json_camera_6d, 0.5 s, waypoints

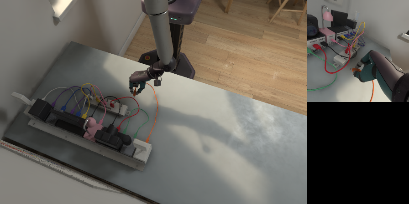R -93 -50 1071, -22 66 72, -97 -23 -8, 0, tips 16 36 124, 16 57 126, 7 45 63, -10 43 55, -22 42 51. Base. Camera 1797, -1 -43 -90
{"arm": {"position": [-0.093, -0.050, 1.071], "rotation": [-0.112, 0.718, -0.687, -0.970, -0.229, -0.081], "gripper": 0.000, "thumb": [0.016, 0.036, 0.124], "index": [0.016, 0.057, 0.126], "middle": [0.007, 0.045, 0.063], "ring": [-0.010, 0.043, 0.055], "little": [-0.022, 0.042, 0.051]}, "base": [0.000, 0.000, 0.000]}

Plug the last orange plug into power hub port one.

{"arm": {"position": [-0.108, -0.049, 1.047], "rotation": [0.605, 0.723, -0.333, -0.770, 0.423, -0.477], "gripper": 0.000, "thumb": [0.018, 0.055, 0.117], "index": [0.020, 0.036, 0.117], "middle": [0.007, 0.045, 0.063], "ring": [-0.010, 0.044, 0.055], "little": [-0.021, 0.042, 0.051]}, "base": [0.000, 0.000, 0.000]}
